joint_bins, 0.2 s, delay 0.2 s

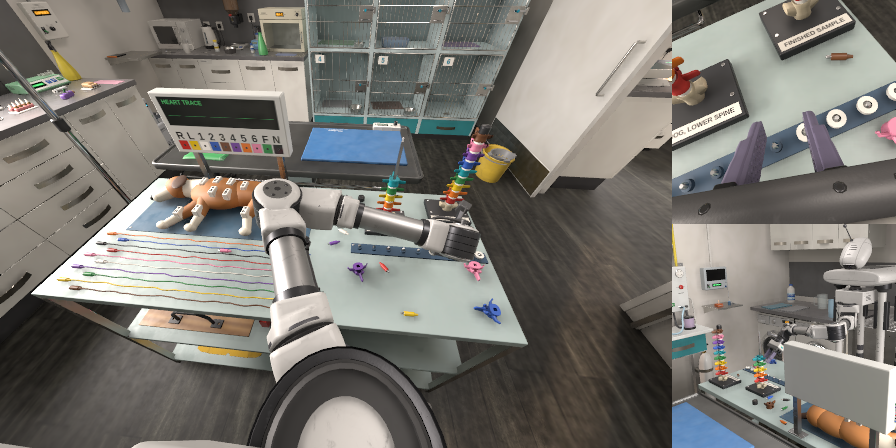R joints -31 93 97 129 138 81 -92, 707 -241 105, 69 -16 -70, -22 -97 1, 38. Torso joints 636. Base. Camera 250 8 608, 69 7 -72, 10 -100 0

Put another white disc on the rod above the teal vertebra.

133 122 133 120 133 130 121 87 128 128 128 128
